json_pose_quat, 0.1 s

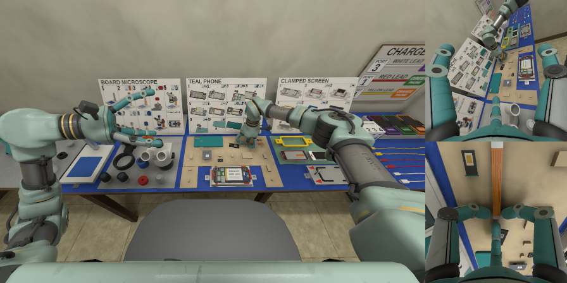R 602 -185 6, 0 -1 -100, -87 49 0, 23, tips 0 -19 133, 17 10 132, -17 10 133. L 405 169 331, 36 -90 -26, -92 -38 3, 142, tips 0 82 147, 71 -41 147, -71 -41 147. Base. Head 0 49. Camera 104 1 598, 66 0 -75, 0 -100 0
{"right": {"position": [0.602, -0.185, 0.006], "rotation": [0.002, 0.506, -0.863, 0.002], "gripper": 0.023, "thumb": [0.000, -0.019, 0.133], "index": [0.017, 0.010, 0.132], "middle": [-0.017, 0.010, 0.133]}, "left": {"position": [0.405, 0.169, 0.331], "rotation": [0.349, 0.663, -0.434, 0.501], "gripper": 0.142, "thumb": [0.000, 0.082, 0.147], "index": [0.071, -0.041, 0.147], "middle": [-0.071, -0.041, 0.147]}, "base": [0.000, 0.000, 0.000], "head": [-0.002, 0.850]}

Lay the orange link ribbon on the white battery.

{"right": {"position": [0.601, -0.185, 0.006], "rotation": [0.000, 0.506, -0.863, -0.002], "gripper": 0.015, "thumb": [0.000, -0.013, 0.133], "index": [0.013, 0.008, 0.132], "middle": [-0.012, 0.007, 0.133]}, "left": {"position": [0.404, 0.169, 0.331], "rotation": [0.348, 0.662, -0.435, 0.501]}, "head": [-0.004, 0.848]}
